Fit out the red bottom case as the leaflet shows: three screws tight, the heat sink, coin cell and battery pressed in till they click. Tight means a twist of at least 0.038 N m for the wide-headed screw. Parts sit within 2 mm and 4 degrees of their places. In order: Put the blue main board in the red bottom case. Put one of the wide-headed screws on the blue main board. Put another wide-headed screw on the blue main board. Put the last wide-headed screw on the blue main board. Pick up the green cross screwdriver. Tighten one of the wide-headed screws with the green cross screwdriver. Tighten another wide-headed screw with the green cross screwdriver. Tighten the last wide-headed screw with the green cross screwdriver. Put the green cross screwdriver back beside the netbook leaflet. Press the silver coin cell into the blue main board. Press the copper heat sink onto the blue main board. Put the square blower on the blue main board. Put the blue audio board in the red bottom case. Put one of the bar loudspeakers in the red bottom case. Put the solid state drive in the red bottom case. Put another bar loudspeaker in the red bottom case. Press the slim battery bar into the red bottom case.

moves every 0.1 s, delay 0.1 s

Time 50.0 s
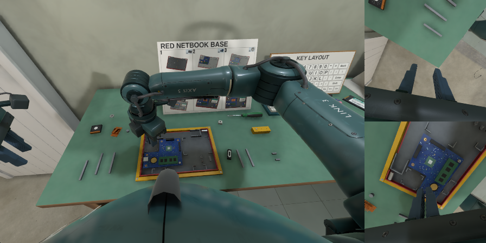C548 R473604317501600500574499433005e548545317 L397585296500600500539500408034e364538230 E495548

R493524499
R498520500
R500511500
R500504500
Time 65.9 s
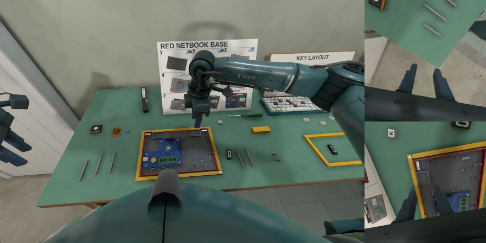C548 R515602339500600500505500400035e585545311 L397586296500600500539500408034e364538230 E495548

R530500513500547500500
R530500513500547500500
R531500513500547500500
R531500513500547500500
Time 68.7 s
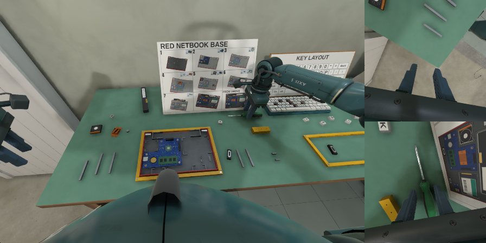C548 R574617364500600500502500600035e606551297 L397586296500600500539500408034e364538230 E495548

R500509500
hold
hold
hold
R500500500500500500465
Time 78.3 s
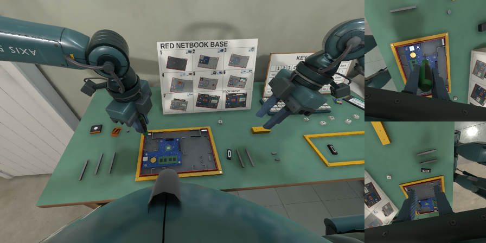C548 R560578316473596498507500400034e627538269 L469583317502600506527493596023e400509290 E495548

R559514491501500485500 L495512497496493501500
R555513491501500486500
R546511493501500488500
R533508495501500491500 L500500500500500500500
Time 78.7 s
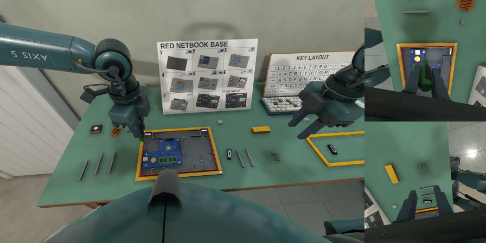C548 R584584312493600500507500400034e632538254 L467587316500600500517500599023e400511291 E495548

R520505498500500494500
R509502499
hold
hold
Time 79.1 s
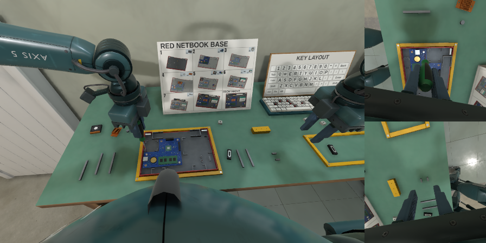C549 R592585311500600500507500400034e633538249 L467587316500600500517500599023e400511291 E495548

hold
L499503498
L499505496
L499504497
hold
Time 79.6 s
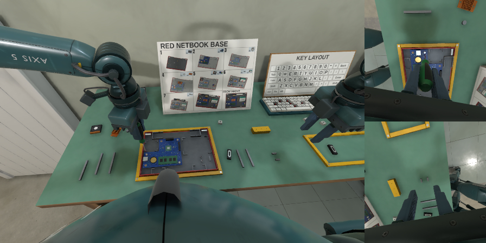C548 R592585311500600500507500400034e633538249 L467588315500600500517500598023e400511291 E495548

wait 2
L500500501
L500501501499500500500
L500503500
L500503500
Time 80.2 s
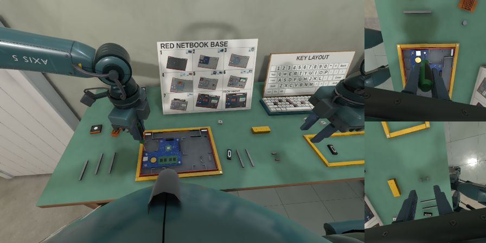C548 R592585311500600500507500400034e633538249 L467588315500600500517500599023e400511291 E495548

L500502500
L500502500
L500502500
L500502500
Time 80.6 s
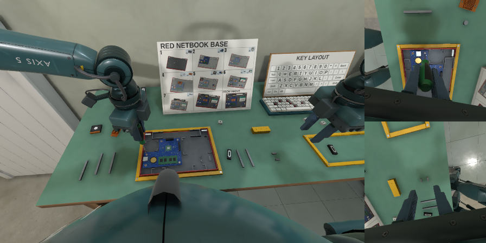C548 R592585311500600500507500400034e633538249 L467589315500600499517501599023e400512291 E495548

L500502500
L500500500
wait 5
L500501500
L501502500501504501500
L501502500501525501500
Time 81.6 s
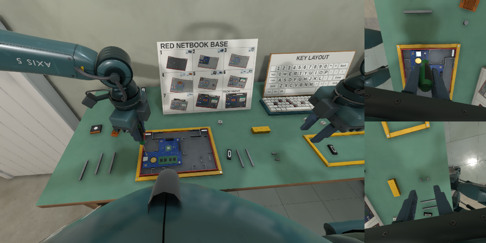C548 R592585311500600500507500400034e633538249 L467590315500600500518500598023e400512291 E495548

L500502499500547500500
L500502499500558500500
L500502499500561500500
L500502499500561500500e497506500
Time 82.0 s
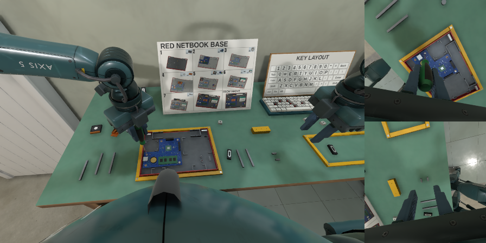C548 R592585311500600500507500400034e633538249 L467590315499600500576500565023e400515292 E495548

L499502499500556500500
L499502499500536500500
L500502500
L500502500500503500500
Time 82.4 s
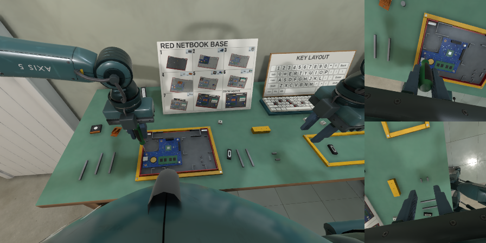C548 R592585311500600500507500400034e633538249 L467590314499600500600501506023e399517292 E495548

hold
hold
L499502500500525500500
L499502500499550500500
